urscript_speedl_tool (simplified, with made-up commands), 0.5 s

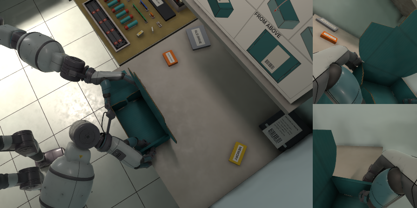R -85 893 144, 50 81 32, 53 1 -85, 3, tips 22 49 151, 29 72 153, 6 73 153. L -171 890 329, 50 36 -79, -85 1 -53, 119, tips 22 18 149, 31 -131 151, 6 -130 155. Base. Camera 934, -6 94 33, 100 6 0

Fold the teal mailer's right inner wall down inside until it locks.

right: speedl(in_tool([-0.001, 0.000, 0.001, 0.00, 0.00, 0.00]), a=5)
right: rq_move(254)
right: set_thumb([0.000, 0.000, 0.000])
right: set_index([0.000, 0.000, 0.000])
right: set_middle([0.000, 0.000, 0.000])
left: speedl(in_tool([0.000, 0.000, 0.000, 0.00, 0.00, 0.00]), a=5)
left: rq_move(0)
left: set_thumb([0.006, 0.051, -0.011])
left: set_index([0.002, -0.036, -0.011])
left: set_middle([0.002, -0.051, -0.006])
set_base([0.000, 0.000, 0.000])
